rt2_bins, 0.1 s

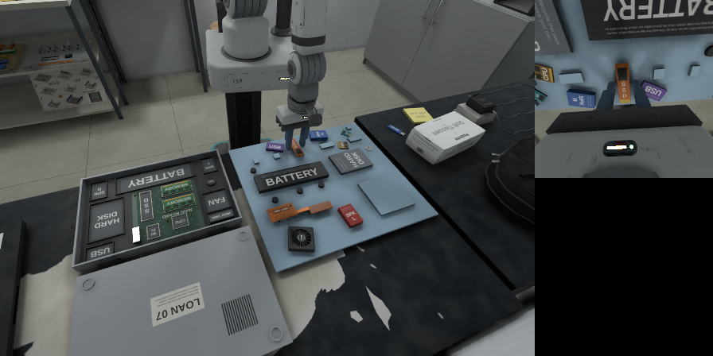R 407 95 35, 0 1 -100, 19 -98 0, 32. Base. Camera 942 -93 536, -64 13 -76, 17 99 3

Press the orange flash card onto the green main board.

0 128 128 128 128 128 128 218 128 128 128
